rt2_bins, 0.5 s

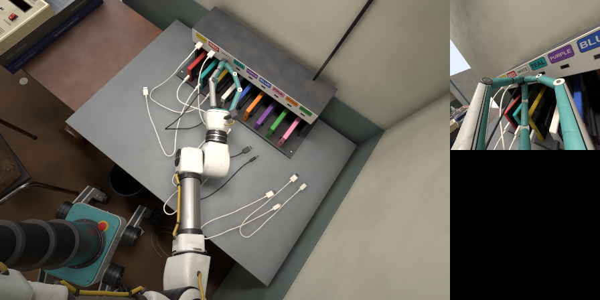R 653 -353 147, 96 25 10, 22 -47 -85, 3, tips 0 -9 198, 5 2 198, -9 5 198. Base. Camera 180 -464 841, 32 3 -95, 33 -94 8

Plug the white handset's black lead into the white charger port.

0 130 129 128 134 127 128 255 128 132 127 123 125 126 133 125 126 128 128 128
